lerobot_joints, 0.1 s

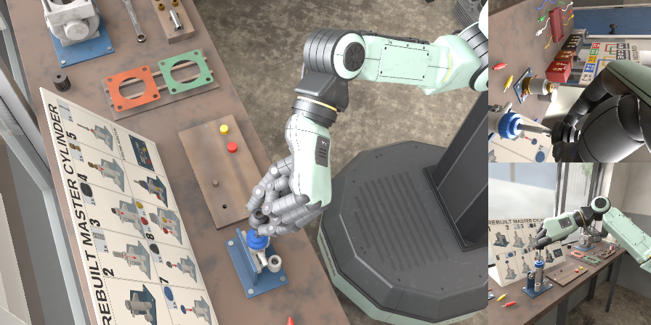R joints -6 -1 121 40 -75 -101, 571 182 209, 75 11 -65, -11 99 3, 11, tips 20 35 148, 21 76 150, 8 54 76, -13 52 67. Torso joints 700. Camera 683 504 985, -13 -47 -87, -96 27 -1
{"j1.pos": -6.1, "j2.pos": -0.6, "j3.pos": 121.3, "j4.pos": 40.1, "j5.pos": -74.9, "j6.pos": -100.9, "grip.pos": 10, "thumb_x.pos": 19.6, "thumb_y.pos": 34.9, "thumb_z.pos": 148.1, "index_x.pos": 20.7, "index_y.pos": 75.9, "index_z.pos": 150.1, "middle_x.pos": 8.0, "middle_y.pos": 54.2, "middle_z.pos": 75.6, "ring_x.pos": -13.4, "ring_y.pos": 52.1, "ring_z.pos": 66.7, "t1.pos": 699.9}

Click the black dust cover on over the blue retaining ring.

{"j1.pos": -6.0, "j2.pos": -1.3, "j3.pos": 119.8, "j4.pos": 40.5, "j5.pos": -73.2, "j6.pos": -102.4, "grip.pos": 0, "thumb_x.pos": 20.4, "thumb_y.pos": 46.3, "thumb_z.pos": 145.5, "index_x.pos": 22.7, "index_y.pos": 63.8, "index_z.pos": 147.0, "middle_x.pos": 8.0, "middle_y.pos": 54.0, "middle_z.pos": 75.8, "ring_x.pos": -13.4, "ring_y.pos": 52.1, "ring_z.pos": 67.7, "t1.pos": 700.0}
